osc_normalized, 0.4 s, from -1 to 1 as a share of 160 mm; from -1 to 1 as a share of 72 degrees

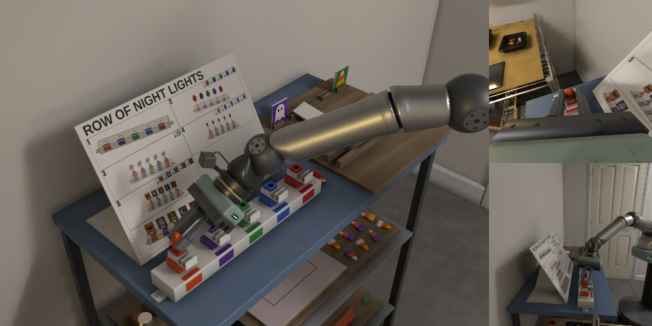R 836 346 962, 55 62 -56, 75 -66 0, 21. Base. Camera 493 1015 1703, 24 -76 -61, -95 -30 0

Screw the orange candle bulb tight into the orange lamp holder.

[-0.011, -0.001, -0.015, -0.001, -0.004, -0.325, 0.68, 0.000, 0.000, 0.000]
